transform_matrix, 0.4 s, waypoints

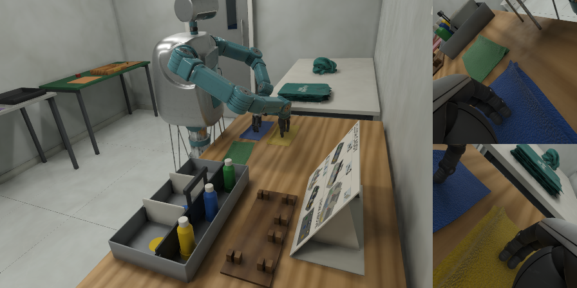R 469 14 15, 1 1 -100, 22 98 2, 56, tips 14 11 124, 21 82 125, 4 81 125. L 325 74 16, 0 -1 -100, 22 97 -1, 54, tips 15 -12 124, 21 -81 126, 4 -81 125. Base. Camera 489 -1412 678, -24 86 -45, 97 22 -9
right matrix: -0.976 0.217 0.006 0.469 0.217 0.976 0.015 0.014 -0.003 0.016 -1.000 0.015; gripper: 0.056; thumb: 0.014 0.011 0.124; index: 0.021 0.082 0.125; middle: 0.004 0.081 0.125
left matrix: -0.974 0.224 -0.002 0.325 0.225 0.974 -0.013 0.074 -0.001 -0.014 -1.000 0.016; gripper: 0.054; thumb: 0.015 -0.012 0.124; index: 0.021 -0.081 0.126; middle: 0.004 -0.081 0.125
base: 0.000 0.000 0.000

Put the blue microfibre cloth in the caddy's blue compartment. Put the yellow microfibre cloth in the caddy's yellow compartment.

right matrix: -0.976 0.217 0.004 0.468 0.217 0.976 0.018 0.014 0.000 0.019 -1.000 0.011; gripper: 0.033; thumb: 0.015 0.023 0.124; index: 0.021 0.069 0.125; middle: 0.004 0.069 0.125
left matrix: -0.974 0.228 -0.005 0.325 0.228 0.974 -0.020 0.075 0.000 -0.020 -1.000 0.011; gripper: 0.033; thumb: 0.015 -0.024 0.124; index: 0.021 -0.069 0.126; middle: 0.004 -0.069 0.125
